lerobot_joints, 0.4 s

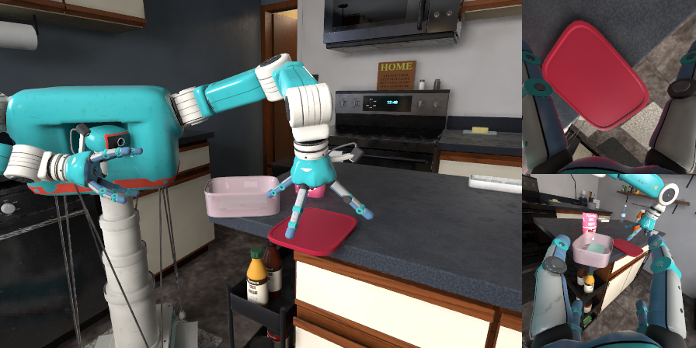R joints 89 37 -94 121 142 21 67, 357 138 117, 8 99 -15, 83 -15 -54, 126, tips 0 -73 123, 73 0 123, 0 73 123, -73 0 123. L joints 98 70 -106 66 -72 87 55, 539 512 59, -15 14 -98, 71 70 -1, 126, tips 0 104 100, 103 0 102, 0 -104 100, -102 0 102. Torso joints 418. Camera 1076 301 299, -95 18 -27, 19 98 -2
{"right_j1.pos": 89.3, "right_j2.pos": 36.6, "right_j3.pos": -93.7, "right_j4.pos": 121.4, "right_j5.pos": 141.5, "right_j6.pos": 20.8, "right_j7.pos": 66.7, "right_grip.pos": 100, "right_thumb_x.pos": 0.0, "right_thumb_y.pos": -72.6, "right_thumb_z.pos": 123.1, "right_index_x.pos": 72.7, "right_index_y.pos": 0.0, "right_index_z.pos": 123.5, "right_middle_x.pos": 0.0, "right_middle_y.pos": 73.0, "right_middle_z.pos": 122.8, "right_ring_x.pos": -72.8, "right_ring_y.pos": 0.0, "right_ring_z.pos": 123.0, "left_j1.pos": 97.8, "left_j2.pos": 69.8, "left_j3.pos": -106.1, "left_j4.pos": 65.5, "left_j5.pos": -72.2, "left_j6.pos": 87.0, "left_j7.pos": 54.8, "left_grip.pos": 100, "left_thumb_x.pos": 0.0, "left_thumb_y.pos": 104.1, "left_thumb_z.pos": 100.1, "left_index_x.pos": 102.6, "left_index_y.pos": 0.0, "left_index_z.pos": 101.9, "left_middle_x.pos": 0.0, "left_middle_y.pos": -104.0, "left_middle_z.pos": 100.3, "left_ring_x.pos": -102.4, "left_ring_y.pos": 0.0, "left_ring_z.pos": 102.2, "t1.pos": 417.9}

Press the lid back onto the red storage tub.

{"right_j1.pos": 89.3, "right_j2.pos": 36.6, "right_j3.pos": -93.7, "right_j4.pos": 121.3, "right_j5.pos": 141.5, "right_j6.pos": 20.8, "right_j7.pos": 66.7, "right_grip.pos": 100, "right_thumb_x.pos": 0.0, "right_thumb_y.pos": -71.7, "right_thumb_z.pos": 123.1, "right_index_x.pos": 73.2, "right_index_y.pos": 0.0, "right_index_z.pos": 123.4, "right_middle_x.pos": 0.0, "right_middle_y.pos": 72.9, "right_middle_z.pos": 122.9, "right_ring_x.pos": -72.7, "right_ring_y.pos": 0.0, "right_ring_z.pos": 123.1, "left_j1.pos": 95.7, "left_j2.pos": 70.0, "left_j3.pos": -107.0, "left_j4.pos": 71.8, "left_j5.pos": -74.4, "left_j6.pos": 82.6, "left_j7.pos": 60.3, "left_grip.pos": 100, "left_thumb_x.pos": 0.0, "left_thumb_y.pos": 102.2, "left_thumb_z.pos": 102.0, "left_index_x.pos": 101.6, "left_index_y.pos": 0.0, "left_index_z.pos": 102.9, "left_middle_x.pos": 0.0, "left_middle_y.pos": -102.0, "left_middle_z.pos": 103.3, "left_ring_x.pos": -101.4, "left_ring_y.pos": 0.0, "left_ring_z.pos": 103.2, "t1.pos": 417.8}
